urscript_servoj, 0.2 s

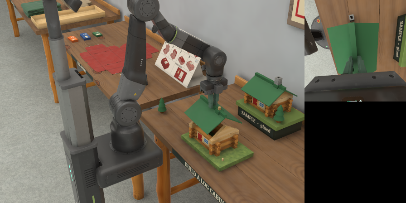R joints 8 21 102 0 57 -95, 429 -120 207, 1 0 -100, 100 -6 1, 13. Torso joints 488. Base. Camera -432 -1228 1036, 39 77 -50, 88 -47 -4
servoj([0.1477, 0.3628, 1.7815, 0.0056, 0.9918, -1.6618])
rq_move(224)
set_torso([0.488])
set_base([0.000, 0.000, 0.0000])

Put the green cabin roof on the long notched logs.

servoj([0.1902, 0.3795, 1.7978, -0.0035, 0.9578, -1.7778])
rq_move(255)
set_base([0.000, 0.000, -0.0001])
